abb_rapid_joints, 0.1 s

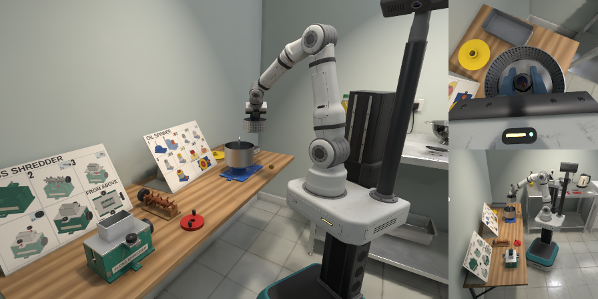R joints 83 8 119 130 -30 77, 33 -529 283, -33 -54 -77, -86 52 0, 24. Torso joints 485. Base. Camera 797 574 542, -43 -85 -31, -89 46 -2
MoveAbsJ [83.4,7.7,118.8,129.9,-30.4,76.6], vmax, fine, tool0;
g_MoveTo 24.3;
Set_torso [484.7];
Set_base [0.0,0.0,0.0];

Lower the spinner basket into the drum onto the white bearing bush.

MoveAbsJ [76.4,5.2,119.9,129.8,-34.5,80.6], vmax, fine, tool0;
g_MoveTo 18.3;
Set_base [0.2,0.0,0.0];
